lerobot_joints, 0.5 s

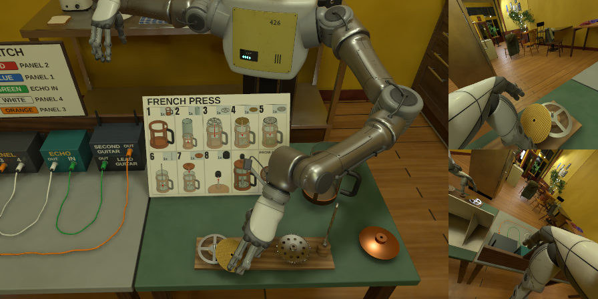R joints -9 89 51 123 -86 94 -150, 382 -412 325, 0 0 -100, 100 0 0, 104, tips 9 -10 133, 25 112 135, 7 113 135, -11 113 131. L joints 69 44 -62 70 -116 48 -123, 792 103 74, 6 -38 -93, -99 -10 -2, 101, tips 9 7 133, 26 -109 135, 7 -109 135, -11 -43 71. Torso joints 667. Base. Camera 1242 217 803, -71 -23 -67, -30 95 -2
{"right_j1.pos": -8.6, "right_j2.pos": 88.8, "right_j3.pos": 50.6, "right_j4.pos": 122.9, "right_j5.pos": -86.3, "right_j6.pos": 94.0, "right_j7.pos": -149.6, "right_grip.pos": 100, "right_thumb_x.pos": 8.8, "right_thumb_y.pos": -10.0, "right_thumb_z.pos": 133.1, "right_index_x.pos": 24.9, "right_index_y.pos": 112.2, "right_index_z.pos": 134.9, "right_middle_x.pos": 6.5, "right_middle_y.pos": 112.7, "right_middle_z.pos": 135.3, "right_ring_x.pos": -11.4, "right_ring_y.pos": 113.1, "right_ring_z.pos": 131.3, "left_j1.pos": 68.9, "left_j2.pos": 44.3, "left_j3.pos": -62.0, "left_j4.pos": 70.2, "left_j5.pos": -116.2, "left_j6.pos": 48.0, "left_j7.pos": -123.2, "left_grip.pos": 97, "left_thumb_x.pos": 9.2, "left_thumb_y.pos": 7.3, "left_thumb_z.pos": 133.4, "left_index_x.pos": 26.1, "left_index_y.pos": -109.5, "left_index_z.pos": 135.1, "left_middle_x.pos": 6.9, "left_middle_y.pos": -109.4, "left_middle_z.pos": 135.5, "left_ring_x.pos": -10.9, "left_ring_y.pos": -43.1, "left_ring_z.pos": 71.3, "t1.pos": 666.6, "forward.pos": 0.0, "left.pos": 0.0, "turn_left.pos": 0.0}

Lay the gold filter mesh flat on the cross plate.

{"right_j1.pos": -8.6, "right_j2.pos": 88.8, "right_j3.pos": 50.6, "right_j4.pos": 122.9, "right_j5.pos": -86.3, "right_j6.pos": 94.0, "right_j7.pos": -149.6, "right_grip.pos": 100, "right_thumb_x.pos": 8.8, "right_thumb_y.pos": -9.9, "right_thumb_z.pos": 133.1, "right_index_x.pos": 24.9, "right_index_y.pos": 112.2, "right_index_z.pos": 134.9, "right_middle_x.pos": 6.5, "right_middle_y.pos": 112.7, "right_middle_z.pos": 135.4, "right_ring_x.pos": -11.4, "right_ring_y.pos": 113.0, "right_ring_z.pos": 131.4, "left_j1.pos": 67.3, "left_j2.pos": 40.8, "left_j3.pos": -63.2, "left_j4.pos": 67.2, "left_j5.pos": -118.9, "left_j6.pos": 45.2, "left_j7.pos": -122.1, "left_grip.pos": 97, "left_thumb_x.pos": 9.3, "left_thumb_y.pos": 7.3, "left_thumb_z.pos": 133.5, "left_index_x.pos": 26.0, "left_index_y.pos": -109.4, "left_index_z.pos": 135.1, "left_middle_x.pos": 6.9, "left_middle_y.pos": -109.4, "left_middle_z.pos": 135.5, "left_ring_x.pos": -10.9, "left_ring_y.pos": -43.1, "left_ring_z.pos": 71.4, "t1.pos": 666.6, "forward.pos": 0.0, "left.pos": -0.1, "turn_left.pos": 0.0}
